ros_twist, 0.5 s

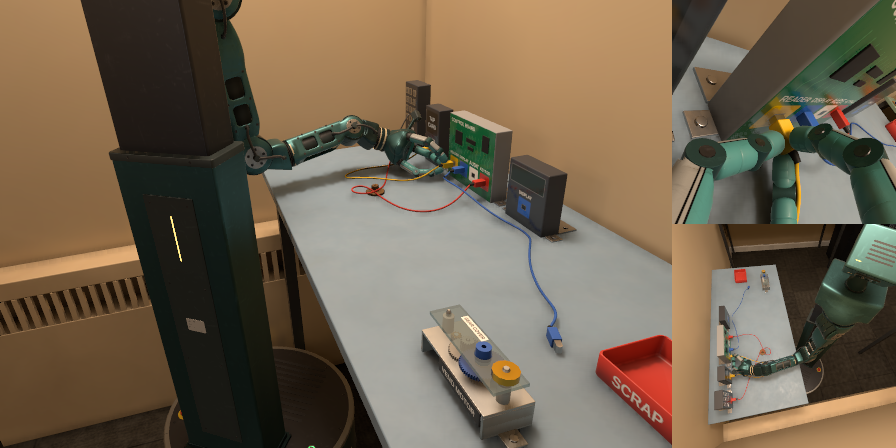R 310 -431 41, -24 -94 -26, -96 18 23, 8, tips 0 -9 151, 12 7 153, -12 7 153. Base. Camera -855 -624 461, 83 34 -44, 35 -93 -6

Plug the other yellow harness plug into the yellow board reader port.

twist: {linear: {x: -0.010, y: 0.010, z: -0.002}, angular: {x: 0.01, y: 0.01, z: 0.01}}
gripper: {position: 0.023}
thumb: {thumb_x: 0.000, thumb_y: -0.028, thumb_z: 0.007}
index: {index_x: 0.026, index_y: 0.015, index_z: 0.009}
middle: {middle_x: -0.028, middle_y: 0.016, middle_z: 0.008}
cmd_vel: {linear: {x: 0.000, y: 0.000}, angular: {z: 0.000}}
